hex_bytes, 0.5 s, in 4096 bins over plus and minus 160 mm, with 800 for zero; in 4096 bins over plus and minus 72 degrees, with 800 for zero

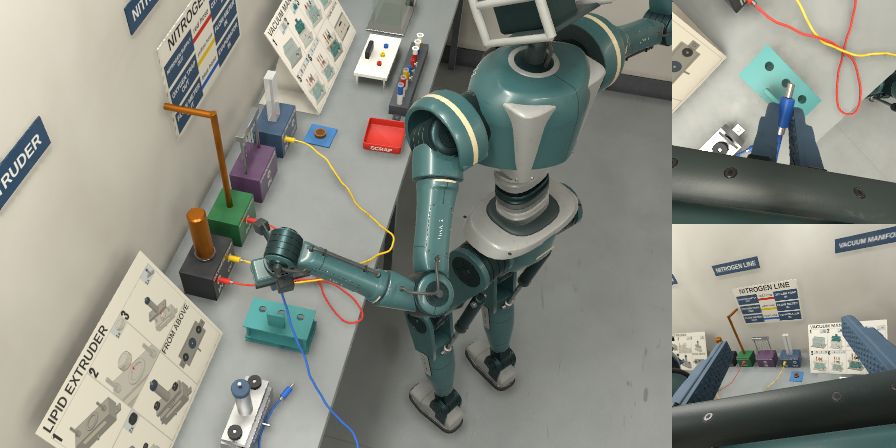R 507 839 1598, -100 7 4, 4 -3 100, 110. L -133 1264 893, -12 95 30, 95 3 31, 12. Base. Camera 1497, -1 77 64, 100 1 0

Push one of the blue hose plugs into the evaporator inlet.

800800800800800800000D579EA97A85D82C67EFFF800800800
